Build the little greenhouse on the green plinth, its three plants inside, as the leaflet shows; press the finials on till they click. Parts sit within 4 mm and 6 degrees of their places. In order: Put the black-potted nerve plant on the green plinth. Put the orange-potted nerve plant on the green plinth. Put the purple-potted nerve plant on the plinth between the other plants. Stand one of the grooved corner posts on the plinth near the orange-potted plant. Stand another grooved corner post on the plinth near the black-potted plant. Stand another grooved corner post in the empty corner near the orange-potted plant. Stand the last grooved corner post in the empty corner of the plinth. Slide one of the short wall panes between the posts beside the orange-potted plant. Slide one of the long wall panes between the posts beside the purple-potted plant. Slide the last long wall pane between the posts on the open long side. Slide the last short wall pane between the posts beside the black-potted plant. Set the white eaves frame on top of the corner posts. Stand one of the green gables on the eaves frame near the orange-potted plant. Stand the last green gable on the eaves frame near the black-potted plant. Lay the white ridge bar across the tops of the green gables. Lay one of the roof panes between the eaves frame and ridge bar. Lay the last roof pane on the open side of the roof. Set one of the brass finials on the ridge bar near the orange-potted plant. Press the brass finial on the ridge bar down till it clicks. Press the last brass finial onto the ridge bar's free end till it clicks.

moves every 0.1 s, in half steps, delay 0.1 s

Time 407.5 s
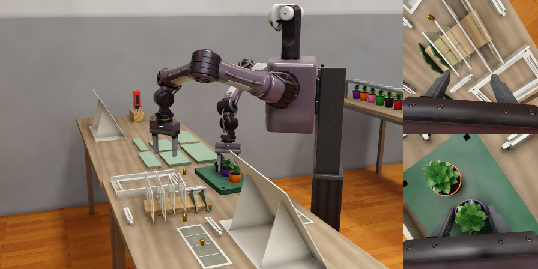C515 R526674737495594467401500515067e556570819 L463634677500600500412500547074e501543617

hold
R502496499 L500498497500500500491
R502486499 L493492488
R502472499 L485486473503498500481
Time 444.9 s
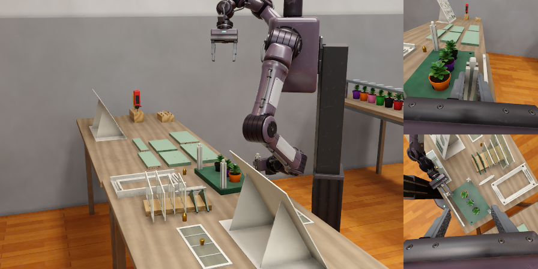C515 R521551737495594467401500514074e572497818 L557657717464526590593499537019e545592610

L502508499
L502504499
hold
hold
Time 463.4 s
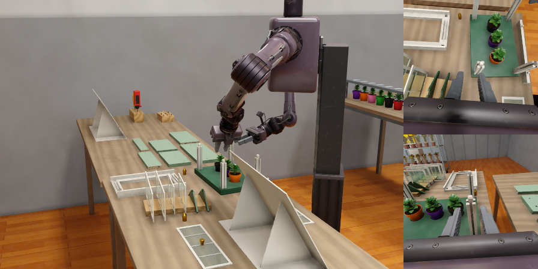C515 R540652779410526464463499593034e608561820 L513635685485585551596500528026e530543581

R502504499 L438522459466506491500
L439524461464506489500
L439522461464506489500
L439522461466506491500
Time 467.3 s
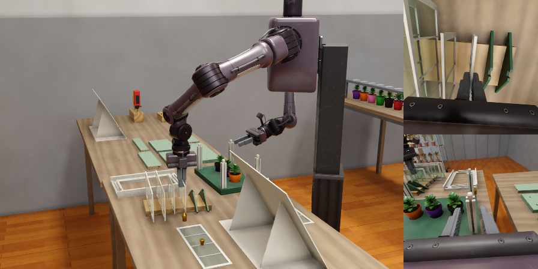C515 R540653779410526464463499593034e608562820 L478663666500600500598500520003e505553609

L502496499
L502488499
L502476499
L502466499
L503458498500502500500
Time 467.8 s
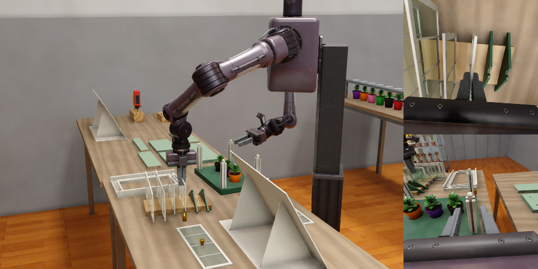C515 R540653779410526464463499593034e608562820 L478660666500600500598500520003e505552608

L506444501500508500500
L512432506500516500500e496466491
L522430513500526500500e494464495
L531434519499532498500
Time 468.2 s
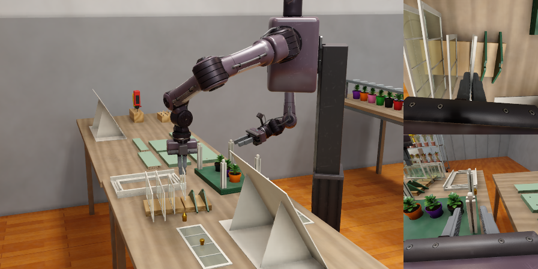C515 R540653779410526464463499593034e608562820 L480646667500600500599500511003e505544605

L539440526499536498500
L545446531500536500500
L549452533500536500500e485472516
L552458534500536500500e477454527
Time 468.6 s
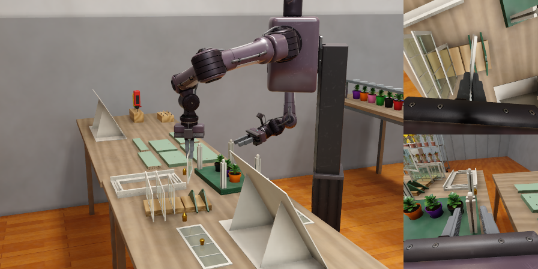C515 R540653779410526464463499593034e608562820 L487635672500600500599500487003e504541605

L555462537500536500500e475448536
L556464538502536499500e478454544
L559468539502536499500e479466543
L559472539500536500500e479470553
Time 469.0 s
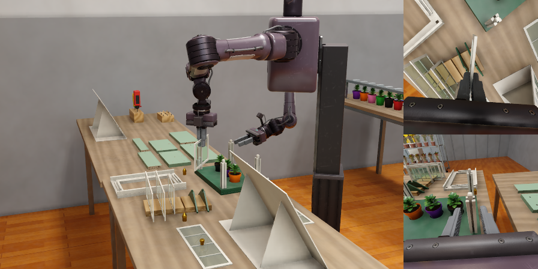C515 R540653779410526464463499593034e608562820 L499626681500600500592500460003e499530612

L559474539500536500500e480464560
L559476539500536500500
L562480541502536499500e485480561
L562482541502536499500e489470573
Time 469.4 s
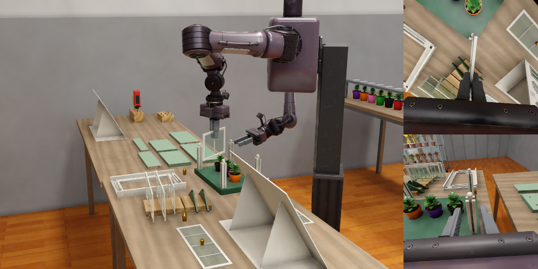C515 R540653779410526464463499593034e608562820 L514620691500600500575500433003e494522628

L560486540500534500500e491472579
L562488541500534500500
L561494539502534499500
L557500537502532499500
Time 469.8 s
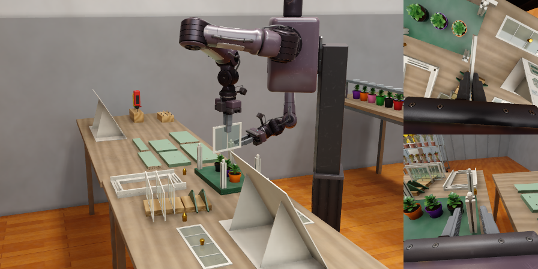C515 R540653779410526464463499593034e608562820 L527617701500600500554500416003e492519646

L552510534500526500500
L543520528500520500500
L527528517
L514530505502504499500
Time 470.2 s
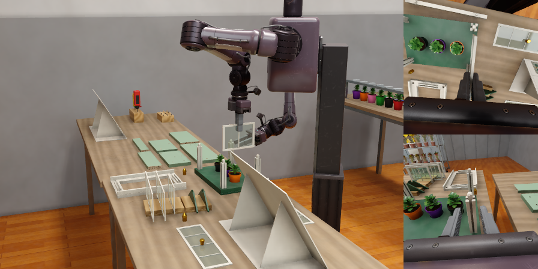C515 R540653779410526464463499593034e608562820 L537620708500600500538500408003e493522657

L504526499
L499520496
L500510497
hold
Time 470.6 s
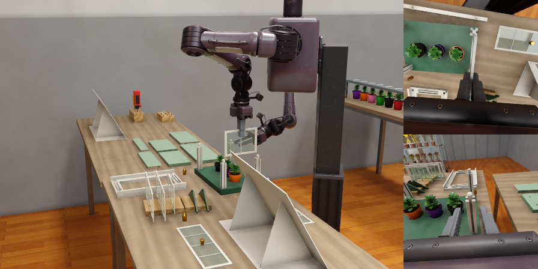C515 R540653779410526464463499593034e608562820 L538626709501600500537500407003e493526659

L503498498
hold
L500500497
L502506496
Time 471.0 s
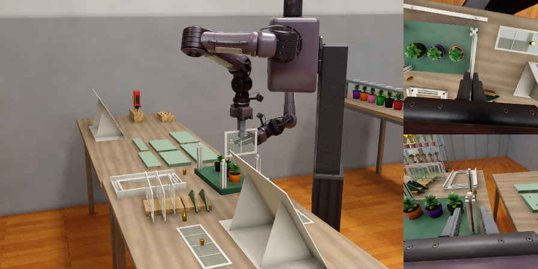C515 R540653779410526464463499593034e608562820 L539626709501600500537500407003e493526659

L504512495500498503500
L502514496
L500512497500500500500
L503514498
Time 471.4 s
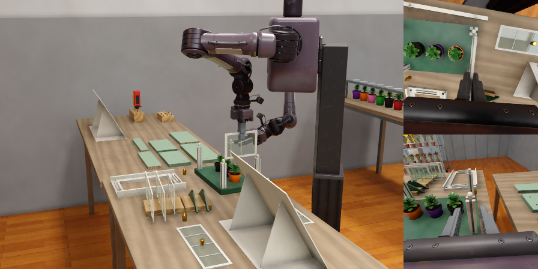C515 R540653779410526464463499593034e608562820 L539629708499600500537500407003e493528660

L502514496
L502512496
L500510497
L502506499
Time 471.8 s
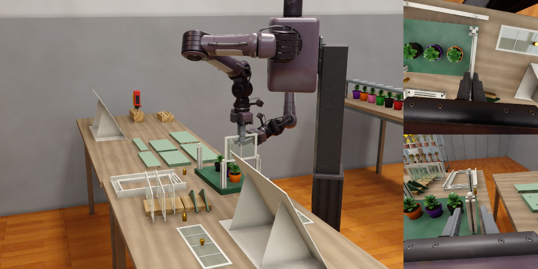C515 R540653779410526464463499593034e608562820 L539632708500600500537500407003e493530661

hold
hold
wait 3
L502500496
hold
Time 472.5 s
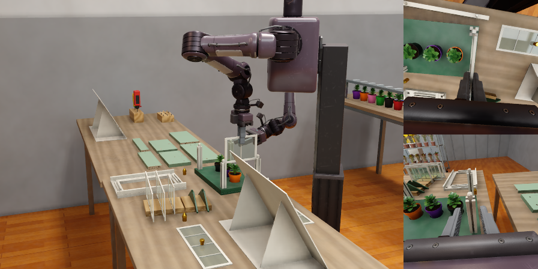C515 R540653779410526464463499593034e608562820 L539633708500600500537500407003e493530661

hold
hold
L502516496e502504506
L502536496
L500546497
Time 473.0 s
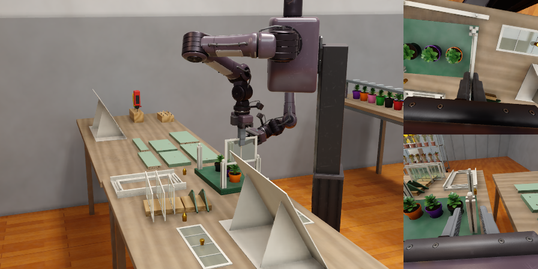C515 R540653779410526464463499593034e608562820 L539635708500600500537500407003e493531661

L500548497
L502550496
L502552499
L502550499
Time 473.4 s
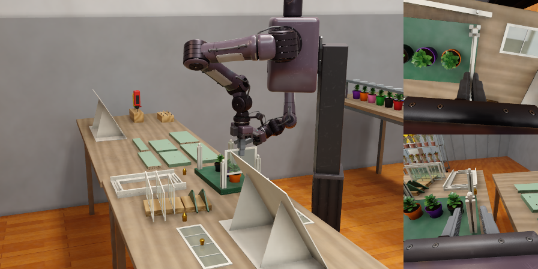C515 R540653779410526464463499593034e608562820 L539647708500600500537500407003e494538663

L502546496
L500536497
L500526497e505512506
L502518496e504506509
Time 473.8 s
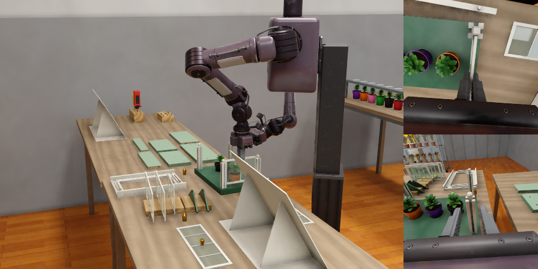C515 R540653779410526464463499593034e608562820 L539657708500600500537500407003e496545664

L503514498
hold
hold
L500502497500500500513
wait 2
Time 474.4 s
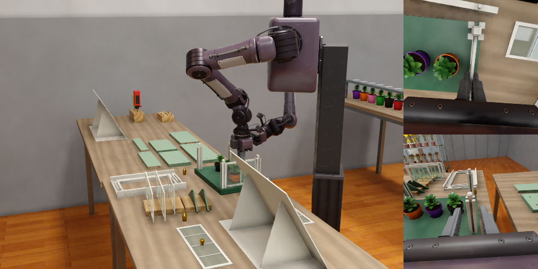C515 R540653779410526464463499593034e608562820 L539659708500600500537500407003e496546665

R500498497
hold
hold
L503496498
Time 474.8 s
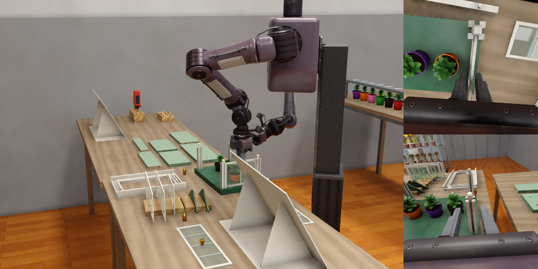C515 R540653779410526464463499593034e608562820 L539659708500600500537500407016e496546665

L503482498
L500468497
L500456497
L498450497
